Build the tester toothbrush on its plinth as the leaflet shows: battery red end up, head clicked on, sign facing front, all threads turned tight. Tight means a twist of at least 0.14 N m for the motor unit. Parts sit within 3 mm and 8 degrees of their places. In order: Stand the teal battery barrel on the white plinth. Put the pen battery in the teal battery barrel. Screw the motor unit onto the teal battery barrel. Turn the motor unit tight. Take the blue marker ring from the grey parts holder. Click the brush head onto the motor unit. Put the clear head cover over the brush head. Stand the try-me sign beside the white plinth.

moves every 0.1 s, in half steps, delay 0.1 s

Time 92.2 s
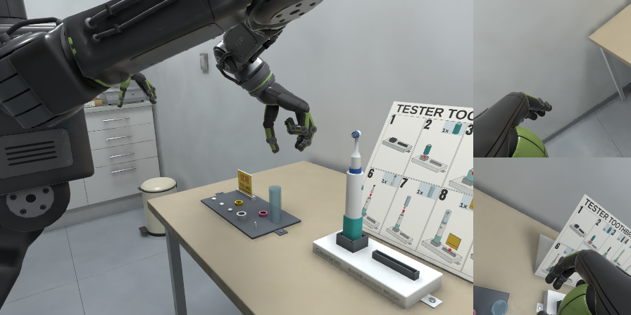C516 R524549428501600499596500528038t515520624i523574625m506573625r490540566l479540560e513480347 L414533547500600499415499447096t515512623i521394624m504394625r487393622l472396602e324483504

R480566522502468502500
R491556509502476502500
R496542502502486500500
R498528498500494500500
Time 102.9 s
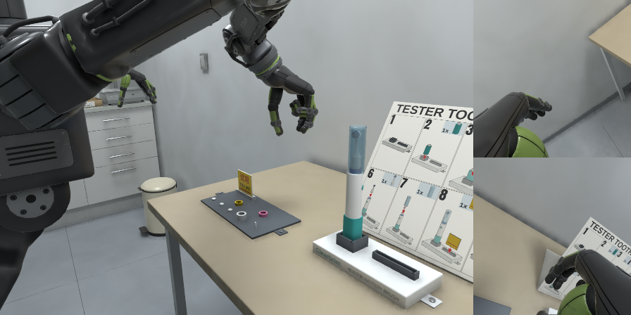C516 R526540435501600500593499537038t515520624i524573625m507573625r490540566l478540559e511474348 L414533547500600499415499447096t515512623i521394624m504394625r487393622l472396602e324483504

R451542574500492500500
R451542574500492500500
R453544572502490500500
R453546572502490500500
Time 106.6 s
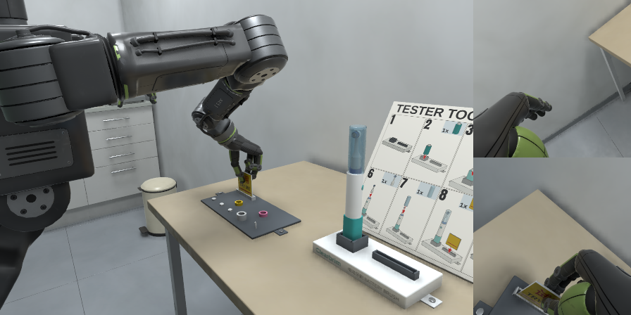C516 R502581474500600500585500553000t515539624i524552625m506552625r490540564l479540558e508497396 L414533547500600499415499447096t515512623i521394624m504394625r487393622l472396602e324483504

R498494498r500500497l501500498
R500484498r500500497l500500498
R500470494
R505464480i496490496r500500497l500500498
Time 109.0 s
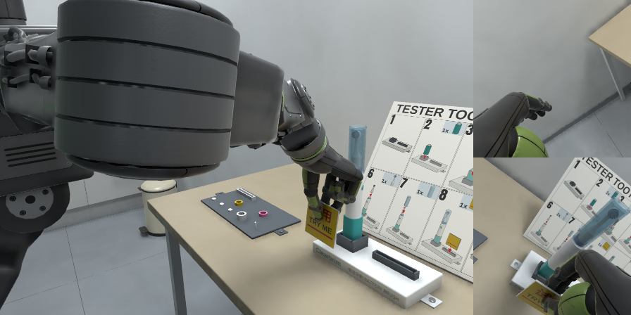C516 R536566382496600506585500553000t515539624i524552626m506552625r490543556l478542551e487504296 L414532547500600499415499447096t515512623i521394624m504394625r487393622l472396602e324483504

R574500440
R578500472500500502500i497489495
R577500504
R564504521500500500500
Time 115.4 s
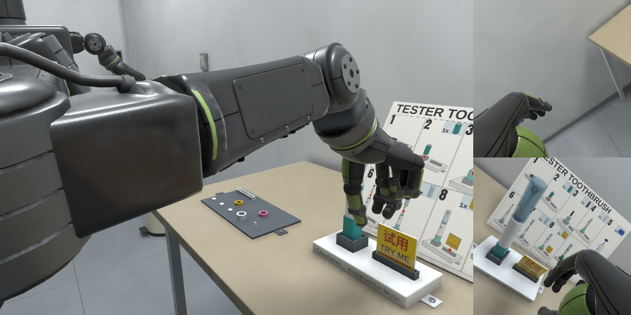C516 R544554357506600505586492551027t515526624i523567626m506568626r490540566l479539559e469512286 L414532547500600499415499447096t515512623i521394624m504394625r487393622l472396602e324483504

R498498496r500501500
hold
hold
hold
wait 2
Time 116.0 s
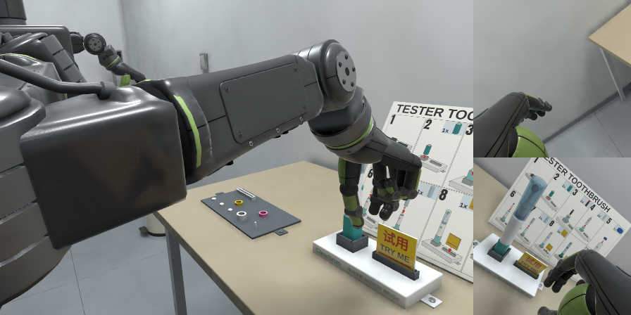C516 R543553356506600504586493551027t515526624i523567626m506568626r490540566l479539560e468513286 L414532547500600499415499447096t515512623i521394624m504394625r487393622l472396602e324483504

R502500502
hold
hold
hold
hold
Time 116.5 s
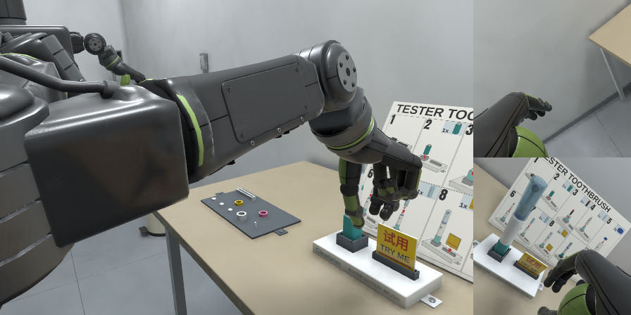C516 R543554356506600504586493551027t515526624i523567626m506568626r490540566l479539560e468513286 L414532547500600499415499447096t515512623i521394624m504394625r487393622l472396602e324483504

hold
hold
hold
hold
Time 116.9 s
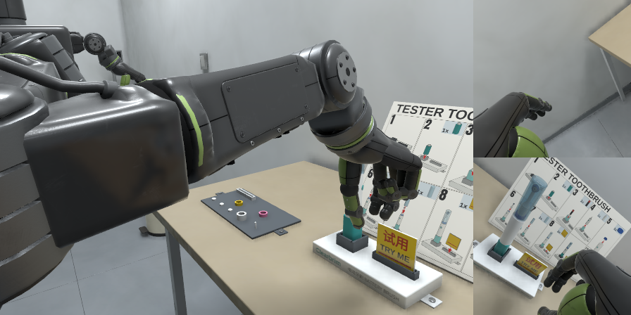C516 R543554356506600504586493551027t515526624i523567626m506568626r490540566l479539560e468513286 L414532547500600499415499447096t515512623i521394624m504394625r487393622l472396602e324483504

hold
hold
hold
hold
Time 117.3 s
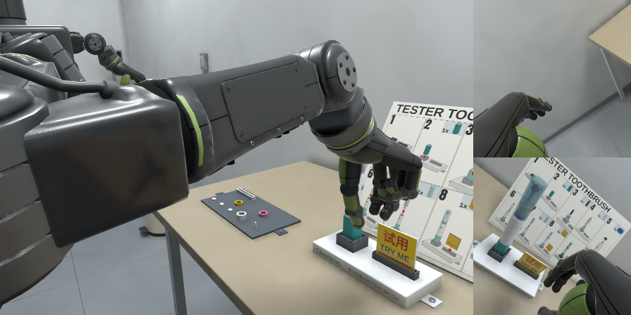C516 R543554356506600504586493551027t515526624i523567626m506568626r490540566l479539560e468513286 L414532547500600499415499447096t515512623i521394624m504394625r487393622l472396602e324483504

done
